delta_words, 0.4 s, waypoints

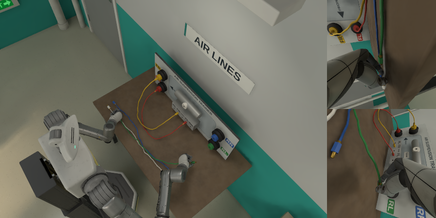R 202 1615 529, 66 74 14, -25 5 97, 1, tips 16 38 135, 19 62 137, 7 49 67, -11 47 60. L -348 1701 938, -49 53 69, -82 0 -58, 2, tips 16 -36 135, 17 -62 137, 7 -47 80, -11 -43 72. Base. Camera 2493, 1 87 50, 100 -1 0

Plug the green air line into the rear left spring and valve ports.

R right 0 tipaway 0 close 1t509524492i503473489m500500500r500500499 L down 4 tipaway 0 close 2t501493499i501509498m500500500r500500500 B500500500
